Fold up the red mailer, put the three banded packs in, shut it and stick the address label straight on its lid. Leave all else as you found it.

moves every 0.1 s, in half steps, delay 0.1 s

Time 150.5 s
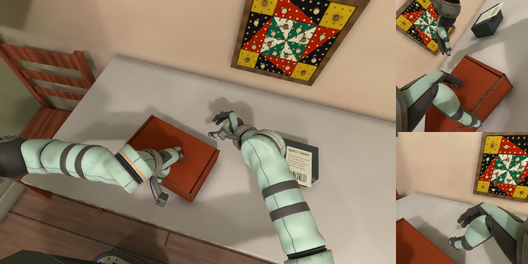C557 R522633338441577526535494594032t513515605i518561605m503561605e551600231 L490645309499600499443498418077t512505604i518416605m503415605e405618304

R551492445522510474500 L482456517502516497500
R552494444522508474500 L479454524505526494500m500502500
R549494444522508474500 L480466530505532494500m500503500
R549494444521510471500 L484480535505534494500
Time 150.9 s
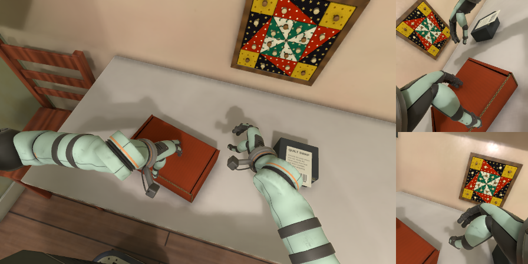C557 R535631327460581543538473588031t513517605i518561605m503561605e556600214 L488639313500600500434500425077t512505604i518417605m503414605e401615308

R552496444521510471500 L487490538505534494500m500502500
R553498445522510474500 L487496538505536494500
R553498445522510474500 L487496538505536494500
R553498445523510472500 L487496538505536494500
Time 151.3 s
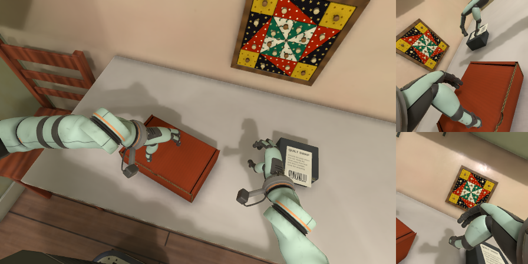C557 R547631315480579558536451579031t513517605i518561605m503561605e556605197 L485636321505600503417506445075t512505604i518417605m503417605e391613312

R552498447523510472500 L487496538503536492500
R552498447523512472500 L485496536503536492500
R555500446523512472500 L485496536505536494500
R556500445523512472500 L487496538505536494500
